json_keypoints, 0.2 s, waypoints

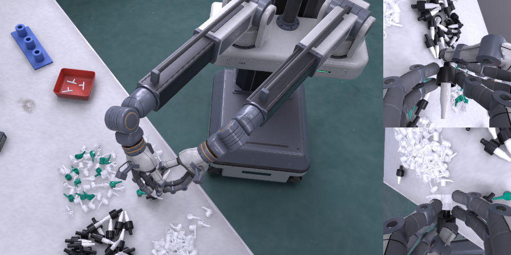R 727 -407 154, 34 35 -87, -39 -79 -47, 11, tips 0 -15 145, 12 14 146, -12 13 146. L 703 -386 156, 36 -72 -60, -14 -68 72, 19, tips 0 18 145, 12 -18 146, -12 -18 147. Camera 1194 -309 1208, -55 -1 -84, -9 99 5
{"right": {"points": [685.8, -449.2, 258.8, 732.7, -394.6, 161.5, 720.5, -419.1, 146.8], "thumb": [0.0, -14.6, 145.2], "index": [11.5, 14.1, 146.4], "middle": [-11.5, 12.9, 146.4]}, "left": {"points": [659.8, -300.4, 227.2, 700.4, -399.6, 169.8, 705.8, -373.0, 141.2], "thumb": [0.0, 18.4, 145.3], "index": [11.5, -17.7, 146.4], "middle": [-11.5, -18.4, 146.7]}}

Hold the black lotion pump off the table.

{"right": {"points": [685.6, -449.5, 259.0, 730.4, -399.3, 159.1, 722.5, -415.1, 149.6], "thumb": [0.0, -10.3, 143.5], "index": [11.5, 10.6, 145.0], "middle": [-11.5, 10.9, 145.9]}, "left": {"points": [659.6, -300.6, 227.1, 701.3, -394.7, 164.2, 704.7, -378.2, 146.5], "thumb": [0.0, 5.0, 140.3], "index": [11.5, -8.3, 143.0], "middle": [-11.5, -7.9, 143.2]}}
